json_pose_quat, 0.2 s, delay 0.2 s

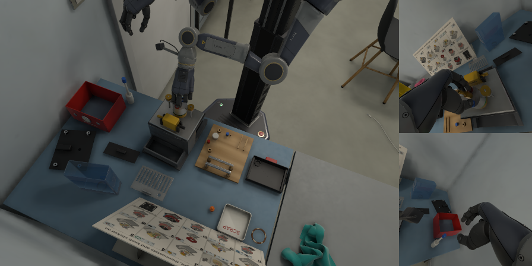R 458 -272 411, 25 -7 -97, 93 -25 26, 29, tips 15 24 124, 24 69 126, 7 69 125, -10 40 66, -21 39 60. L 482 -37 236, 0 0 -100, -86 -51 0, 20, tips 16 -29 125, 24 -65 126, 6 -65 125, -10 -41 66, -21 -39 60. Base. Camera 898 404 1068, -38 -30 -88, -67 74 4
{"right": {"position": [0.458, -0.272, 0.411], "rotation": [0.102, 0.787, 0.604, 0.079], "gripper": 0.029, "thumb": [0.015, 0.024, 0.124], "index": [0.024, 0.069, 0.126], "middle": [0.007, 0.069, 0.125], "ring": [-0.010, 0.040, 0.066], "little": [-0.021, 0.039, 0.060]}, "left": {"position": [0.482, -0.037, 0.236], "rotation": [0.002, 0.868, -0.497, 0.000], "gripper": 0.020, "thumb": [0.016, -0.029, 0.125], "index": [0.024, -0.065, 0.126], "middle": [0.006, -0.065, 0.125], "ring": [-0.010, -0.041, 0.066], "little": [-0.021, -0.039, 0.060]}, "base": [0.000, 0.000, 0.000]}

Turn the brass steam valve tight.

{"right": {"thumb": [0.015, 0.025, 0.124], "index": [0.024, 0.070, 0.125], "middle": [0.007, 0.069, 0.126], "ring": [-0.010, 0.041, 0.066]}, "left": {"gripper": 0.010, "thumb": [0.015, -0.035, 0.125], "index": [0.024, -0.059, 0.126], "middle": [0.006, -0.060, 0.125], "little": [-0.022, -0.039, 0.059]}}
